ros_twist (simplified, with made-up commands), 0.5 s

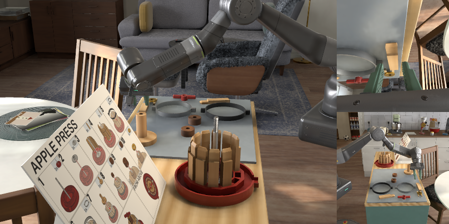R 652 372 65, 32 -53 -79, 86 51 0, 33. Base. Camera -258 1418 561, 56 -74 -36, -80 -60 -1

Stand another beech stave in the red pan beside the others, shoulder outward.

twist: {linear: {x: 0.003, y: -0.006, z: -0.039}, angular: {x: 0.00, y: 0.00, z: -0.02}}
gripper: {position: 0.033}
cmd_vel: {linear: {x: 0.000, y: 0.000}, angular: {z: 0.000}}
